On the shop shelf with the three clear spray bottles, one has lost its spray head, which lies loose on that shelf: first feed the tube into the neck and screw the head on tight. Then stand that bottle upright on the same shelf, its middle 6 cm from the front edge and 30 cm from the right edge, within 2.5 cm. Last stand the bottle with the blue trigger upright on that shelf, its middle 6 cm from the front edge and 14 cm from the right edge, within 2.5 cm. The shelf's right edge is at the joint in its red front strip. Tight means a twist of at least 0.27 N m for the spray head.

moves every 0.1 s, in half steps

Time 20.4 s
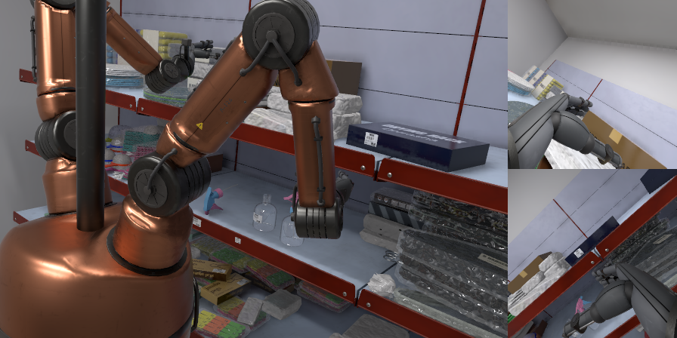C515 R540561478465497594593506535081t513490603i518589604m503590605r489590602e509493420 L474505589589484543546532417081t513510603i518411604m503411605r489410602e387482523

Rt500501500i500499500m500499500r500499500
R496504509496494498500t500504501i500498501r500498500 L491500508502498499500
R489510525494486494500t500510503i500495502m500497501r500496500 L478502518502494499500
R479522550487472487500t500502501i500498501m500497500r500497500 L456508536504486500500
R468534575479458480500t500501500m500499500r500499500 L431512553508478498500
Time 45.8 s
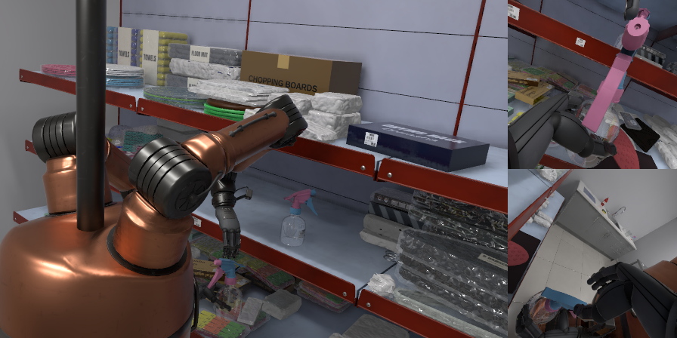C515 R498632529501600498531498405038t513514605i517564605m503565605r489565602e518539505 L501670532593530478478497403061t513498605i518424606m503423605r490423602e429603563

R500502504500494500500
R501508509500488500500t500504500i500495500m500495500r500495500
R504518514502484499500t500508499i500496500m500498500
R505526516502482499500t500504500i500496500m500496500
R503536512502484499500t500504500i500495500m500495500r500495500
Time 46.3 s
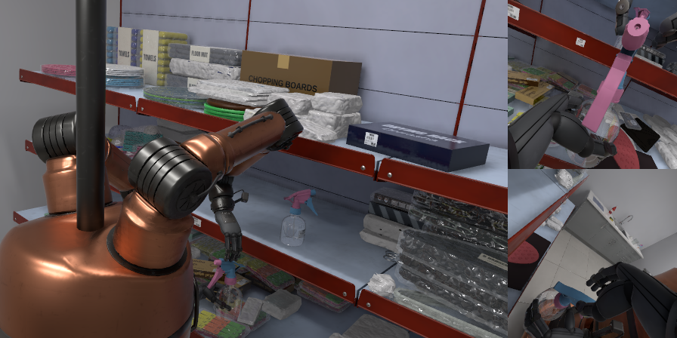C515 R498636531502600499542498409029t513520604i517561605m503562605r489561602e517541507 L501670532593530478478497403061t513498605i518424606m503423605r490423602e429603563

R502540508502490499500t500503500
R502532503i500498500m500499500
R503520501500498500500t501514497i500492498m500496499
Rt500503499i500497499m500498499
Rt501511497i500493498m500495499
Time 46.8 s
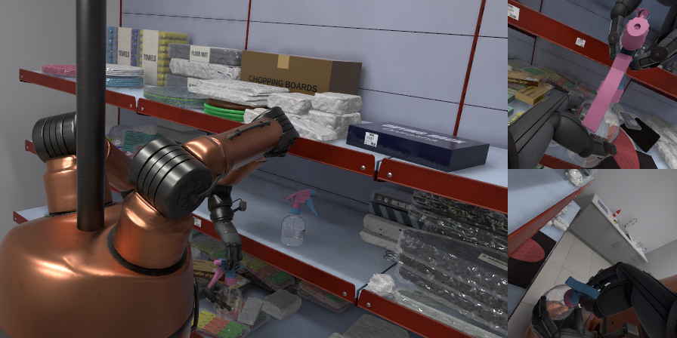C515 R499643532502600499546498411014t513528603i517553604m503556604r489557602e515546509 L501670532593530478478497403061t513498605i518424606m503423605r490423602e429603563

Rt500498501i500501501m501500500r500494500
Rt500507498i500496499m500498499
R499500498t501516494i500490497m500496499
Rt503524489i500486495m500492498r500495498
Rr501494498
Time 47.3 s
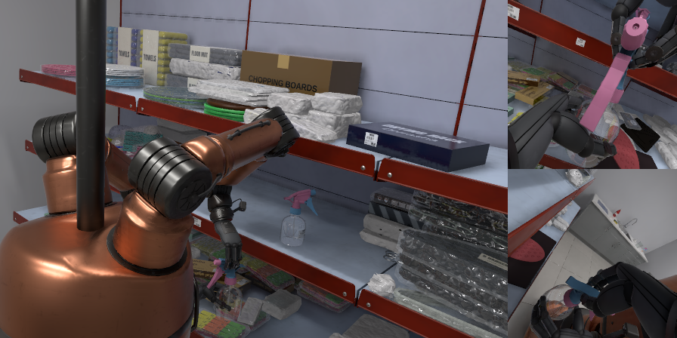C515 R499644532502600499546498411007t514532602i518551604m503552604r489552602e515546509 L501670532593530478478497403061t513498605i518424606m503423605r490423602e429603563

Ri499486495m501494498r501494498
R498498501t502522490m500494498
Ri499485494m500493498
Rt501523489i499484494
hold
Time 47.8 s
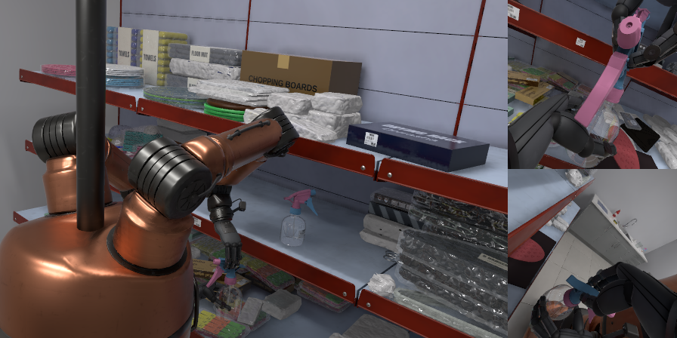C515 R499644532502600499546498411006t514532603i518551605m503551604r490551602e515546509 L501670532593530478478497403061t513498605i518424606m503423605r490423602e429603563

hold
R500500500500522500500
R500500500502562499500
R500502500503590501500
R500502500503596501500
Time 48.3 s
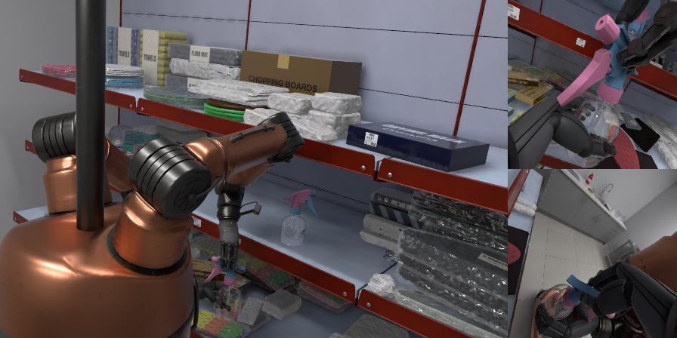C515 R499644532502600499498499400006t514532603i517550605m503551604r490551602e518549507 L501670532593530478478497403061t512498605i518424606m503423605r490423602e429603563

R500502500503596501500
R500502500503598501500
R500502500503598501500
R503502501502596499500
R503502501502596499500m501493497
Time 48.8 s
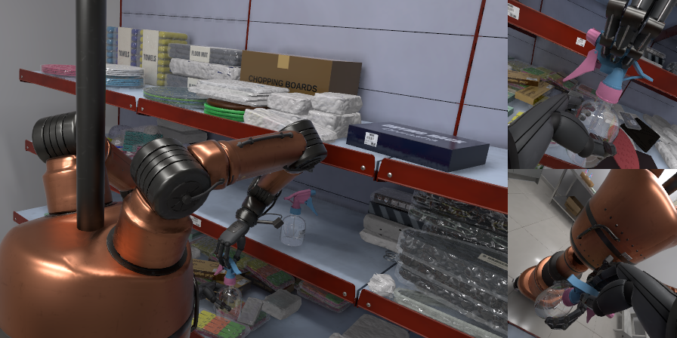C515 R499644532503600498424501435006t514533603i517550605m503551604r490551602e530550496 L501670532593530478478497403061t512498605i517424606m503423605r489423602e429603563

R500502500503596501500
R500502500504596500500
R502502499503596498500
R502502499502596499500
R500502500503596501500
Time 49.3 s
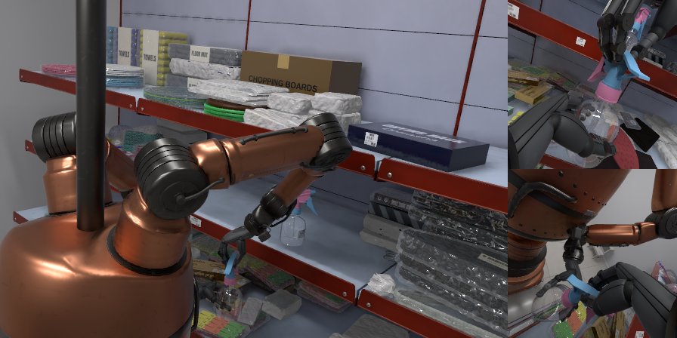C515 R499645532502600497405503530005t514533602i517550605m504551604r490551602e539543480 L501670532593530478478497403061t513498605i517424605m503423605r489423602e429603563

R500502500504596500500
R500502500503596498500
R498502501503596498500
R498502501503596498500
R500502500502598499500
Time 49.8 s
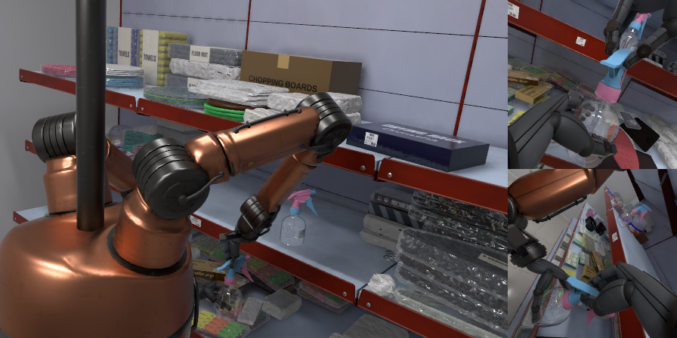C515 R499644532501600498468502595005t514533602i517550605m504550604r490551602e537533479 L501670532593530478478497403061t514498605i517424605m503423605r489424602e429603563

R500502500502598499500
R499502498501596497500
R499500498501596497500t501522489i500484493m500493496r500497499 Lt498468495
R497500499501596497500
R496502500502596499500
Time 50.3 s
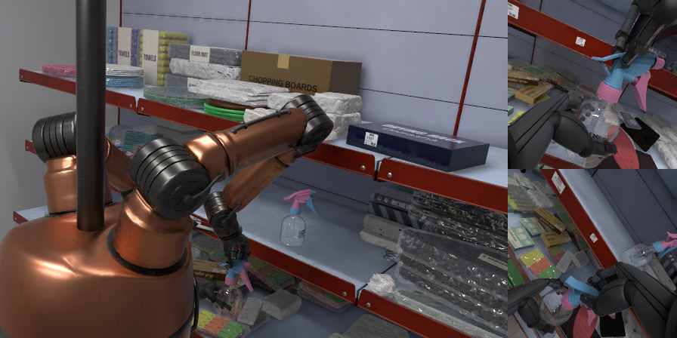C515 R499644532501600499557501582005t514532603i520550605m504550604r490551602e530536492 L501670532593531478478497403061t514498605i517424605m503423605r489424602e429603563

R496502500502596499500
R496500500502596499500
R494500501502596499500
R494502501500596500500 Lt498468496
R495502503500596500500
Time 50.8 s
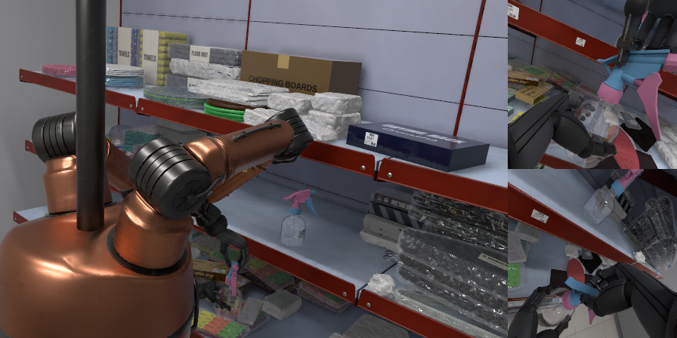C515 R500644532502600499600498504005t514532603i520549605m504550604r490551602e522545503 L501670532593531478478497403061t512498604i517424605m503423605r489423602e429603563

R495500503503596501500
R495500503503598501500
R495500503503598501500
R496502505503596501500
R498502504503596501500
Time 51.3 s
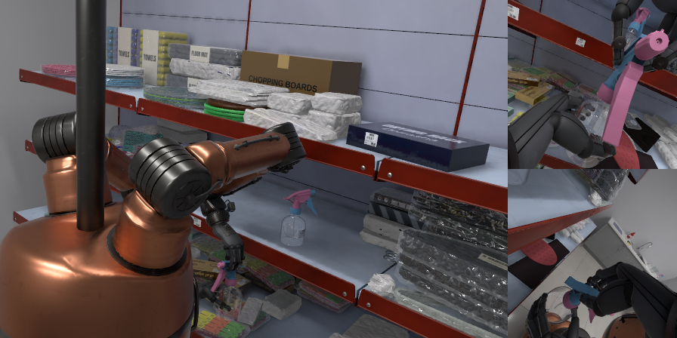C515 R499644532503600499563497422006t514532603i520549604m504550604r490551602e520554506 L501670532593531478478497403061t512498604i518424606m503423605r489423602e429603563

R498502504504598502500
R498502504504598502500
R498504504504596500500r500498500
R498504504504596500500
R499504505504598500500
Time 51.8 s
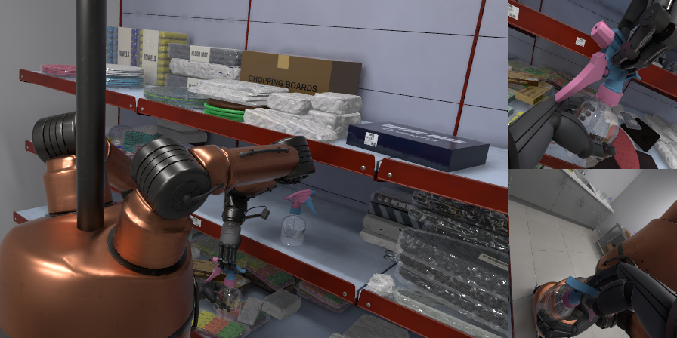C515 R499645532503600498484499401006t514532603i520549604m504551604r490552603e526559501 L501670532593531478478497403061t511498604i518424606m503423605r489423602e429603563

R500504504504598500500r500496499 Lt502468496
R502504503504598500500
R502504503504598500500
R502504503504598500500
R502504503504596500500
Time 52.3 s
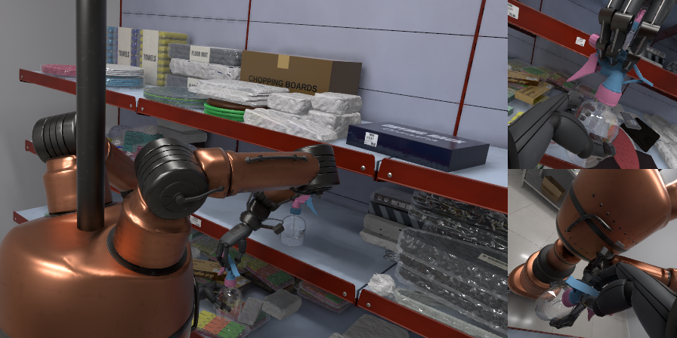C515 R499646532502600497407501463005t514532603i520549604m504551604r490552603e538559486 L501670532593530478478497403061t511498604i517424605m503423605r489423602e429603563

R502504503503596498500
R501504502505598497500
R501504502505588497500 Lt503467496
R502504503504564500500t505524488i497487494r501492498
R500500500500490500500 L500500500500500500500
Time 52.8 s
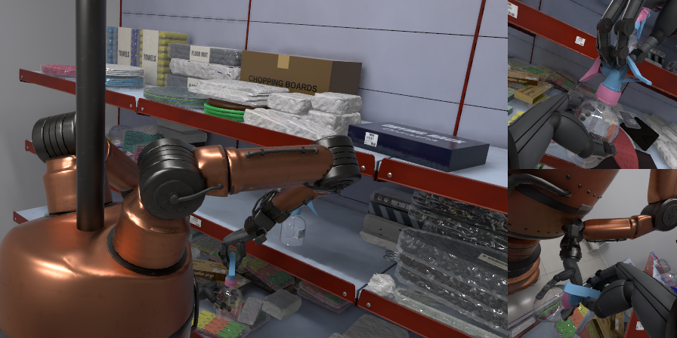C515 R499646531502600497405502530006t509530603i519546603m504552604r490556604e544552472 L501670531592530477477496403061t513498604i517424605m503423605r489423602e429603563

Rt509526488i498490496r500490497
hold
hold
R499500498
Rt506521491i498490495m500494497r500494498
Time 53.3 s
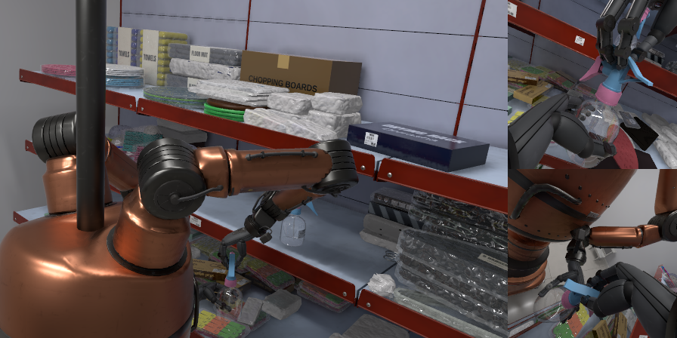C515 R499646531502600497402502518006t511531603i519547604m504551604r489554603e544554473 L502670531592530477477497403061t513498604i518424606m503423605r490423602e429603563

R500500500502498499500t502508497i499496498m500498499r500498499
R501500502502492499500t500499500i500501500m500501500r500501500 L498498501
R498500501501484497500t500497500i501503500m500503500r500503500
R497500499501476497500t500495500i501505500m500505500r500505500
R499498498502472499500t501483501i501516501m500515501r501511499
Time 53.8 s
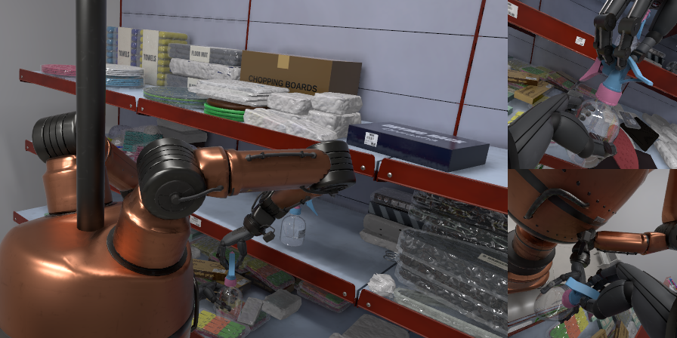C515 R499646532503600499400503503014t511527603i519551604m503555604r489558603e543555475 L501670532593530477477497403061t513498604i518424606m503423605r490423602e429603563

R500492500503470498500i499517501m500512501r501509499
R498478501506476494500i499513501m500509501r500508499
R496464500508484490500t501497500i498504500m500501500r500502500
R498454497512482488500t501496500i499504500m500504500r499505500
R504452491512474488500
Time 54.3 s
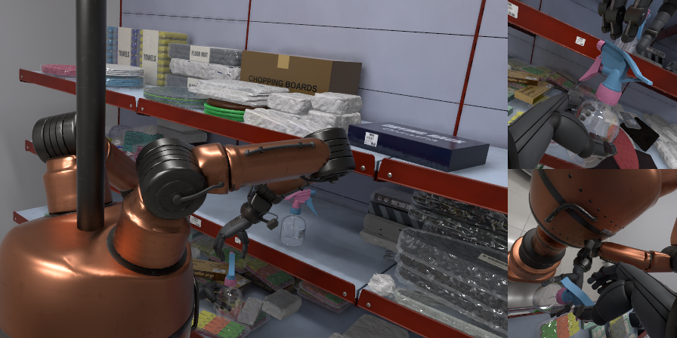C515 R499637532510599508402511482042t512512604i518567605m503567605r490568602e542549476 L501670532593530477477497403061t513498604i518424606m503423605r490423602e429603563

R515464482509452488500t500493500i500506500m500507500r500507500
R525478476508426486500t500496500i500503500m500504500r500503500
R531488470509410483500t500493500i500506500m500507500r500506500
R533494466511404479500t500496500i500504500m500503500r500503500
R535496465514404473500t500493500i500507500m500507500r500507500 L500494500
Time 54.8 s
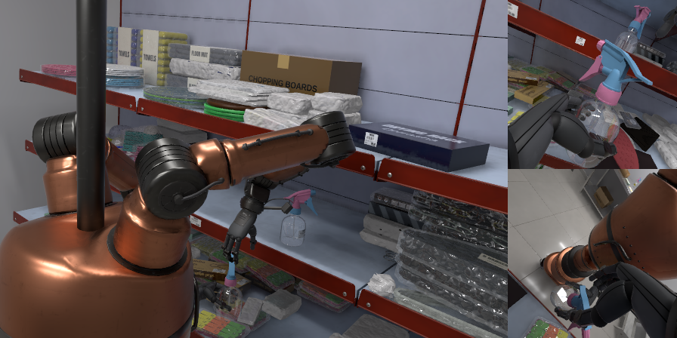C515 R507632525512595527445529422058t512504604i518574605m503574605r489575602e540541477 L501670532593530477477497403061t513498604i518424606m503423605r490423602e429603563

R537496464517404469500t500497500i500503500m500503500r500503500e494460490 L499486503500502500500
R537496464519406465500t500493500i500507500m500507500r500507500e493456484 L502462511501504502500
R536498467522412459500t500496500i500503500m500503500r500503500e490452483 L504436519501506502500
R538490482524418451500t500493500i500507500m500507500r500507500e488458488 L505414525501508502500
R543482502526424445500t500496500i500504500m500504500r500504500e490470494 L505400527502510503500
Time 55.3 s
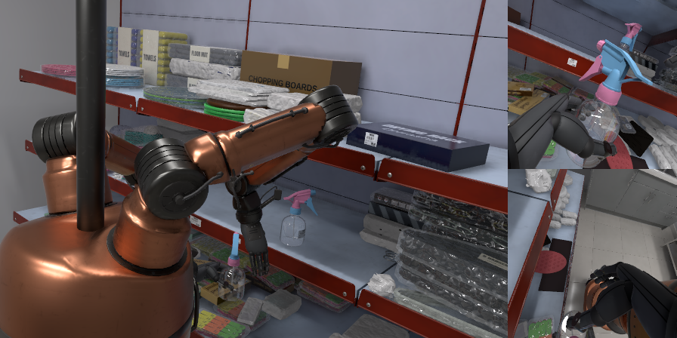C515 R518630519511582556535549420074t512496604i518583605m503582605r489583603e538529473 L502654536591532473472497404061t513498604i518424606m503423605r490423602e428591570

R549472531529434439500t500494499m500506500r500506500e491486508 L504394526502508503500
R555464558531442435500i500503499m500504500e492502521 L503394521503506501500t500467496i499519499
R563464574533446434500t500495499i500505499m500505500r500505499e501520521 L502394522504504500500
R564472580537446436500 L502398522505502501500
R566488579539448440500 L503418517504500500500
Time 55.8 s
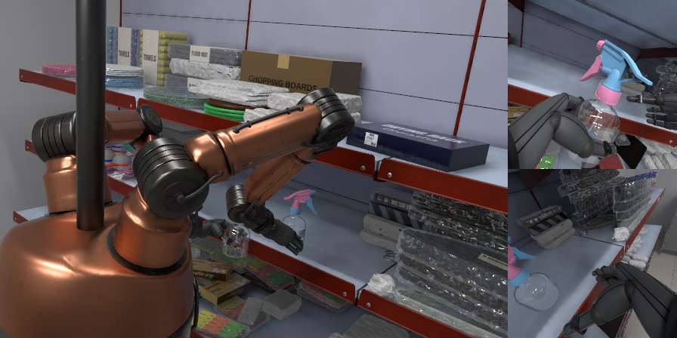C515 R533621537512552585592526471081t512489603i518589604m503589605r489589602e537530476 L503625542589535470468500405061t513498604i517424605m503423605r489423602e425563578

R566502575539452444500r500501500 L503440512503498498500
R553508557530464457500 L502466508
R534510538519476473500 L500488504502500499500
R518508519511488487500
R509504507506496494500
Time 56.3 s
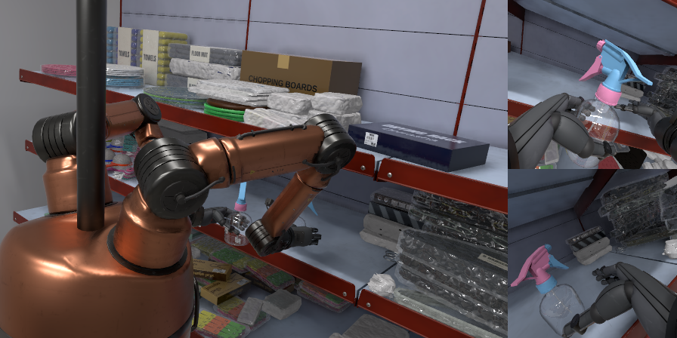C515 R543623549500532595600502499081t512489603i518589604m503589605r489590602e540543478 L503619544589535471469502405061t513498604i517424605m503423605r489423602e423555579

L499500498
hold
hold
hold
R495500508
R491502520
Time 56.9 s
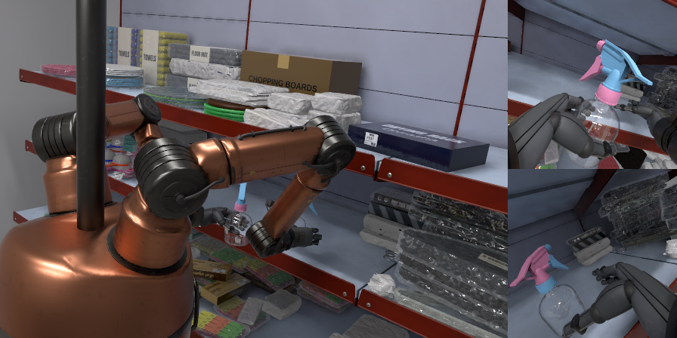C515 R543623550501531595600501499081t512489603i518589604m503589605r489590602e540544479 L503619544589535471469502405061t513498604i517424605m503423605r489423602e423555579

R488506535
R488510547502498499500
R491516555
R495516559
R497514550
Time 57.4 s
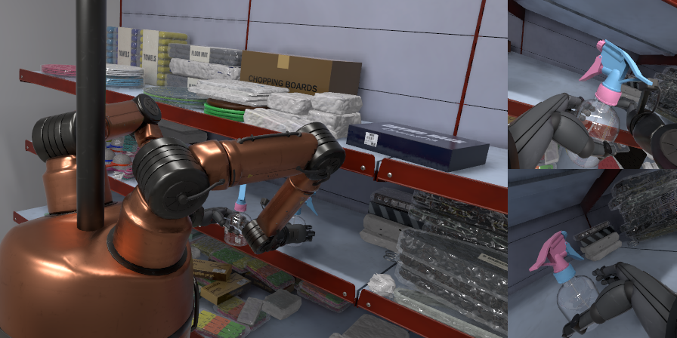C515 R540626561500531595600500500081t512489603i518589604m503589605r489590602e537550486 L503619544589535471469502405061t513498604i517424605m503423605r489423602e423555579

R497512539
R499508526
R499502514
R499500505
hold
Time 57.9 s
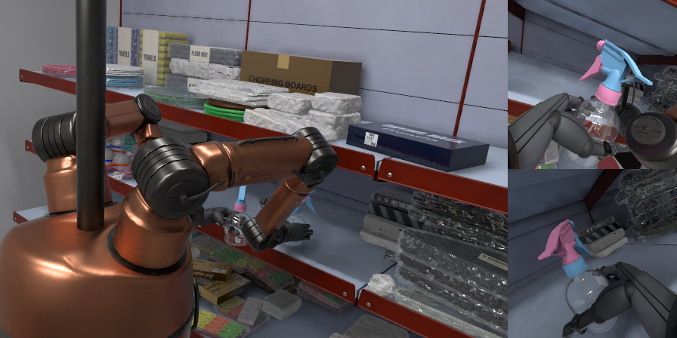C515 R540629569500531595600500500081t512489603i518589604m503589605r489590602e535553490 L503619544589535471469502405061t513498604i517424605m503423605r489423602e423555579

hold
Rt500512501i500488501m500488500r500488500
hold
Rt500514501i500487501m500488500r500488500
Rt500512500i500489500m500488500r500488500
Rt500507501i500498500m500499500r500499500
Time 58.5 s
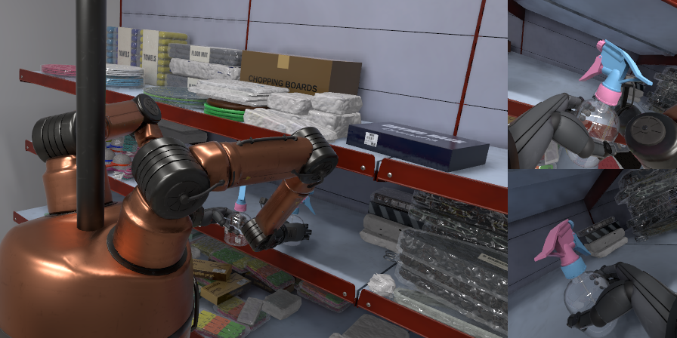C515 R540629569500531595600500500066t513499604i518577605m503578605r489579602e535553490 L503619544589535471469502405061t513498604i517424605m503423605r489423602e423555579

Rt500520501i500493501m500497500r500498500
Rt501534497i500488500m500496499r501497500
Rt501535496i499484500m500492499
Ri499482499m500490499
Rr500494500
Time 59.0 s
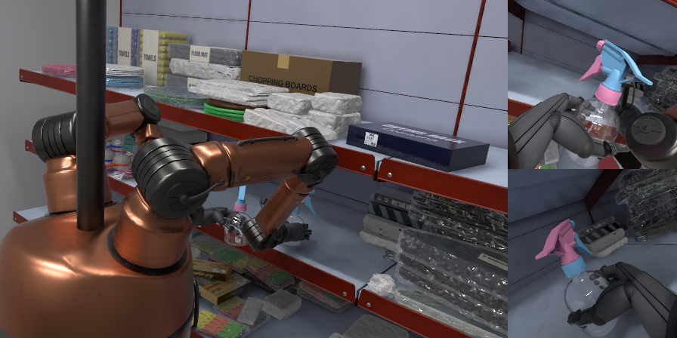C515 R540629569500531595600500500063t513502605i517577605m503577605r490579602e535553490 L503619544589535471469502405061t513498604i517424605m503423605r489423602e423555579

Lt499467496i500519499
hold
hold
R502492496
R508486493500502500500
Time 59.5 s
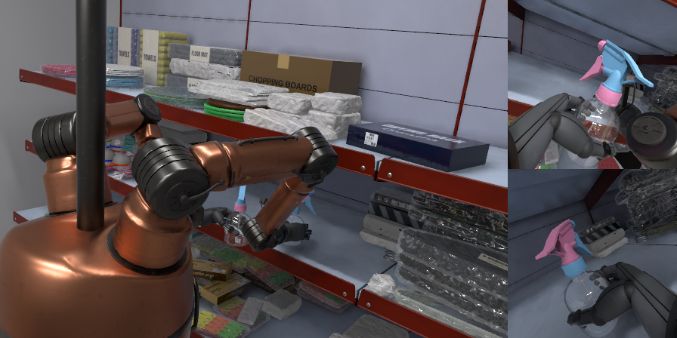C515 R541628569500531595600500500062t513502605i517576605m503577605r489578602e535552490 L503619544589535471469502405061t512498604i518425605m503423605r490423602e423555579

R521480481500504500500
R536476467500506500500t499533495
R555480451500508500500
R567486441500510500500
R572490436500510500500 Lt502467496
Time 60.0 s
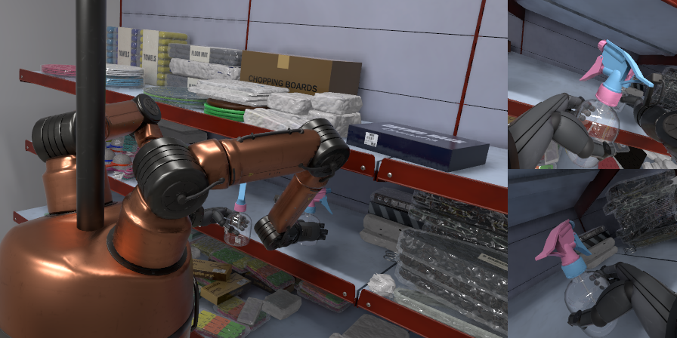C515 R552623559506531595600500494062t512502605i517576605m503577605r489578602e539546481 L503619544589535471469502405061t512498604i518425605m503423605r490423602e423555579

R570490437500512500500
R562490444500510500500
R550492454500508500500 L500498500
R533494469 L510498506
R517498485500502500500 L524500513
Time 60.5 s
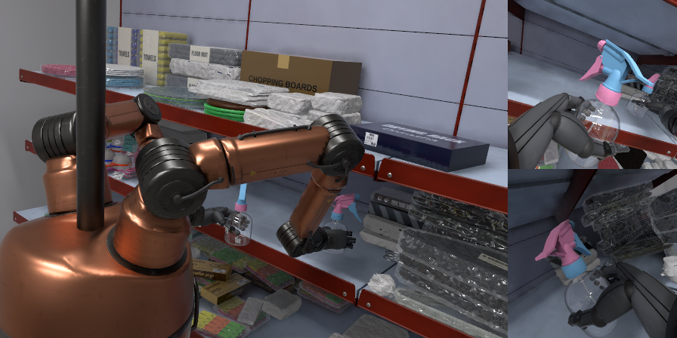C515 R568621545514531594599500486062t512502604i517576605m503577605r489578602e543542471 L504619544589535471469502405061t512498604i518424605m503423605r490423602e424555579

L546500526502500499500
L565500538
L576502546502500499500
R499498498 L581502547503500498500
L577506543
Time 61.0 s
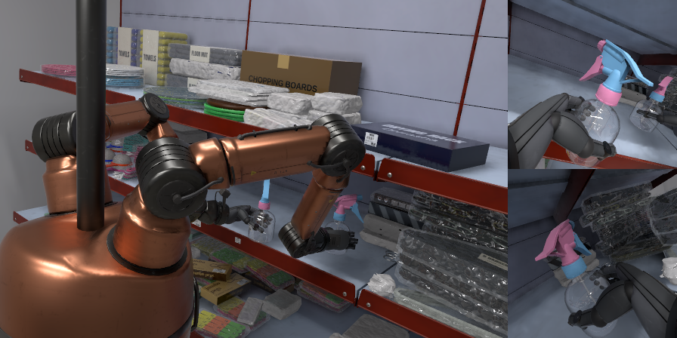C515 R569621545514531594599500485062t512502604i517576605m503577605r489578602e543542470 L522620555590534472469504405061t512498604i518424605m503423605r490423602e430554577

L566512537502500499500
L548520530
L529528518
L514522508
L505514504
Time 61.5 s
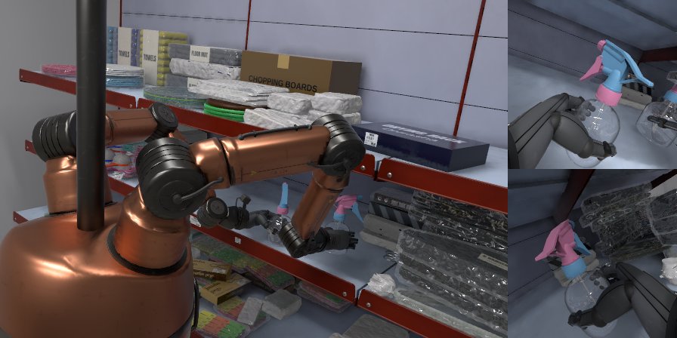C515 R569621545514531594599500485062t512502604i517576605m503577605r489578602e543542470 L534625561590534472468505405061t512498604i518424605m503423605r490423602e436560574

hold
L499502498
hold
L500500500
hold
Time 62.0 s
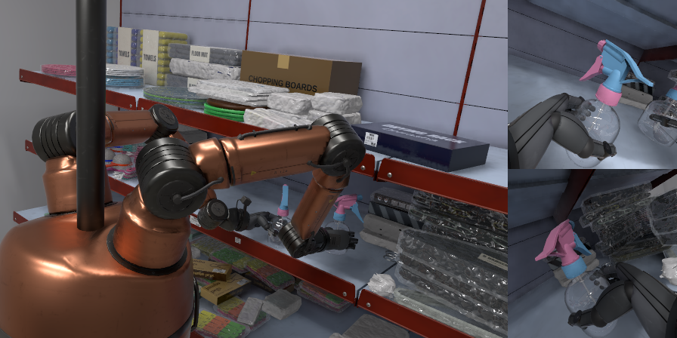C515 R569621545514531594599500485062t512502604i517576605m503577605r489578602e543542470 L534626562590534472469505405061t512498604i518424605m503423605r490423602e437561574

hold
Lt503468496i499518499
L499504498t502471497i499516499m501509499r500505500
L499508498t502472498
L500510500t501474498i500515500m501508499
L498510501t500475498i500514500
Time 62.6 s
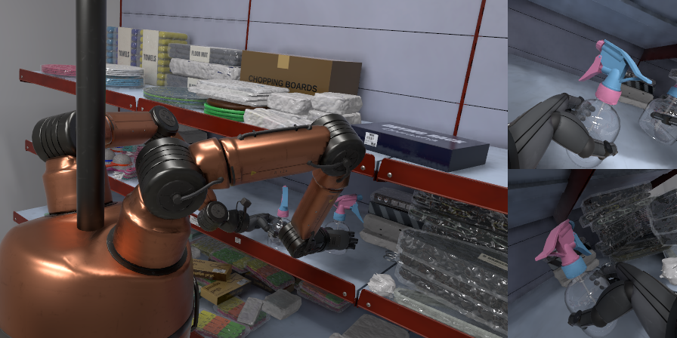C515 R569621545514531594599500485062t512502604i517576605m503577605r489578602e543542470 L535628562590533472469505405061t515498604i517424605m504424605r489424602e437562574

L497512499t498476498i500513500m500507499
Rt499533496i501483500r501494501 L499498498i499513500
Lt495477499
hold
hold
